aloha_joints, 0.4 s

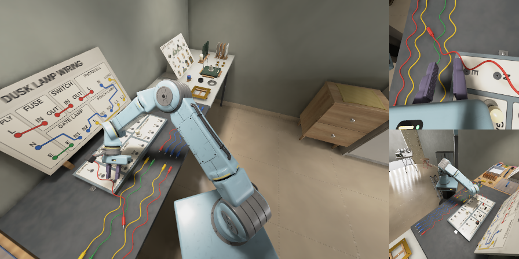R joints -18 56 43 91 -5 73 41, 326 450 111, -74 27 -61, 34 94 0, 27. Torso joints 493. Base. Camera 15 165 677, 63 -17 -76, -26 -97 0
[-0.322, 0.984, 0.752, 1.580, -0.079, 1.281, 0.722, 0.38, 0.493, 0.000, 0.000, 0.000]

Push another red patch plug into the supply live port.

[-0.455, 0.900, 0.750, 1.773, -0.120, 1.132, 0.751, 0.38, 0.494, 0.000, 0.000, 0.000]
